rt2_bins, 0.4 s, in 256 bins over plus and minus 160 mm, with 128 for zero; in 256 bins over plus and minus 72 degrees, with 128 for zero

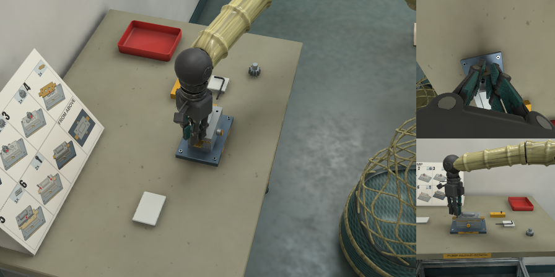R 889 136 95, 1 0 -100, 65 -76 1, 14. Camera 931 1039 1132, -5 -65 -76, -100 8 0

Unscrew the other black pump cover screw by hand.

0 126 131 128 128 129 147 255
